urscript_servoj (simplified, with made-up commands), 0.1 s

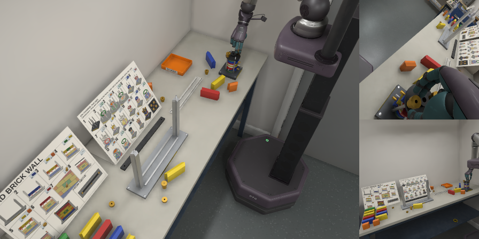R joints 33 69 -1 95 -142 -49 16, 384 -126 158, 0 0 -100, -13 99 0, 30, tips 16 24 124, 24 69 125, 7 70 125, -10 40 66, -22 39 60. Torso joints 979. Base. Camera -60 1315 1258, 33 -56 -76, -86 -51 0
servoj([0.5775, 1.1993, -0.0133, 1.6585, -2.4860, -0.8599, 0.2710])
rq_move(175)
set_thumb([0.016, 0.024, 0.124])
set_index([0.024, 0.069, 0.125])
set_middle([0.007, 0.070, 0.125])
set_ring([-0.010, 0.040, 0.066])
set_little([-0.022, 0.039, 0.060])
set_torso([0.979])
set_base([0.000, 0.000, 0.0000])

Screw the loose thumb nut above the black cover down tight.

servoj([0.5768, 1.2030, -0.0141, 1.6545, -2.4859, -0.8604, 0.2715])
rq_move(177)
set_thumb([0.015, 0.025, 0.124])
set_little([-0.021, 0.039, 0.060])
set_base([0.000, 0.000, 0.0001])
